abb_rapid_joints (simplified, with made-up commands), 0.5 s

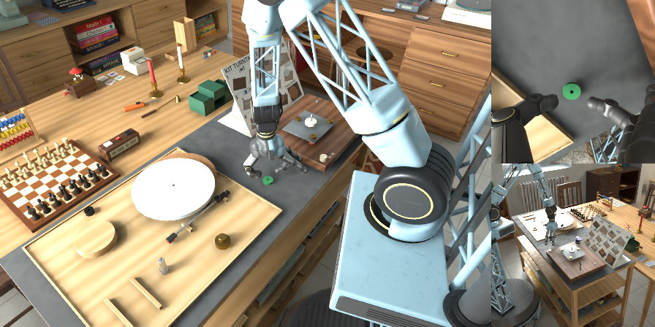R joints 13 39 -23 131 37 18 83, 441 -269 860, -6 -3 -100, -87 -50 7, 47, tips 0 -36 158, 30 125 157, 0 34 160, -30 124 157. Torso joints 559. Base. Camera 223 589 1709, 25 -70 -67, -95 -32 -1
MoveAbsJ [12.8,38.9,-23.1,130.7,36.5,18.4,83.4], v10, fine, tool0;
g_MoveTo 47.0;
Set_thumb [0.0,-36.4,158.1];
Set_index [30.3,124.6,156.9];
Set_middle [0.0,33.8,160.3];
Set_ring [-30.3,124.3,157.0];
Set_torso [558.6];
Set_base [0.0,0.0,0.0];

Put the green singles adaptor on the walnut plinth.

MoveAbsJ [15.8,41.9,-19.5,130.0,38.6,15.3,81.5], v60, fine, tool0;
g_MoveTo 43.4;
Set_thumb [0.0,-35.4,158.1];
Set_index [30.3,125.2,157.2];
Set_middle [0.0,31.3,159.3];
Set_ring [-30.3,124.0,157.5];
